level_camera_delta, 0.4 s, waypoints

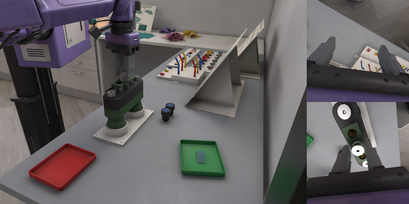R -88 230 644, 0 100 0, -82 0 58, 35. L -100 155 1023, 0 100 0, 10 0 99, 94. Base. Camera 1269, 1 46 89, 100 -2 0

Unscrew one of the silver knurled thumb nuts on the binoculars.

R500500500500626500500 L500500500 B501500500
